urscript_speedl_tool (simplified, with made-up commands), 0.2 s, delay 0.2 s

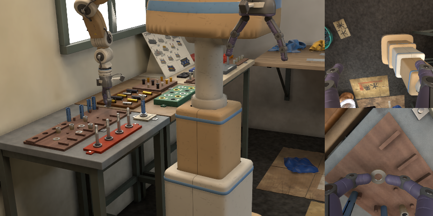R -268 607 1959, -1 100 1, 31 1 -95, 21, tips 0 -20 130, 0 18 130. L 230 226 1148, 0 100 0, -84 0 54, 126, tips 0 75 146, 0 -74 147. Base. Camera 641, -1 30 95, 100 3 0

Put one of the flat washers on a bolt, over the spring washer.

right: speedl(in_tool([0.043, 0.200, -0.076, 0.00, 0.00, 0.00]), a=5)
right: rq_move(242)
right: set_thumb([0.000, 0.000, 0.000])
right: set_index([0.000, 0.000, 0.000])
left: speedl(in_tool([0.000, 0.000, 0.000, 0.00, 0.00, 0.00]), a=5)
left: rq_move(0)
left: set_thumb([0.000, 0.000, 0.000])
left: set_index([0.000, 0.000, 0.000])
set_base([0.000, 0.000, 0.00])
